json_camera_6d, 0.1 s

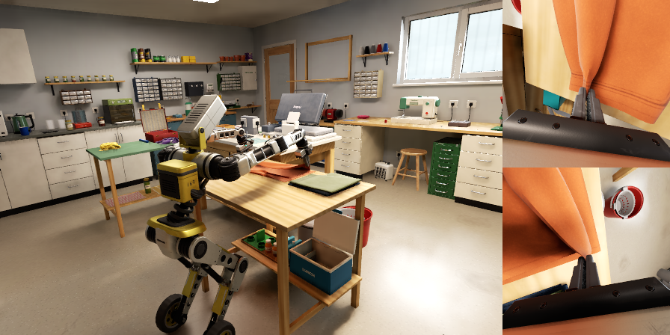R 345 -21 1797, 32 83 46, 68 -54 49, 3. L -21 -64 2061, 29 85 45, -72 50 -48, 4. Base. Camera 549, -5 -96 -27
{"right": {"position": [0.345, -0.021, 1.797], "rotation": [-0.657, -0.161, 0.737, 0.683, -0.540, 0.491], "gripper": 0.003}, "left": {"position": [-0.021, -0.064, 2.061], "rotation": [0.630, 0.184, -0.754, -0.721, 0.498, -0.481], "gripper": 0.004}, "base": [0.000, 0.000, 0.000]}

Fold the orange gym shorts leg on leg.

{"right": {"position": [0.337, -0.039, 1.785], "rotation": [-0.657, -0.166, 0.736, 0.694, -0.515, 0.503], "gripper": 0.000}, "left": {"position": [-0.024, -0.075, 2.056], "rotation": [0.630, 0.178, -0.756, -0.726, 0.482, -0.491], "gripper": 0.000}, "base": [0.000, 0.000, 0.000]}
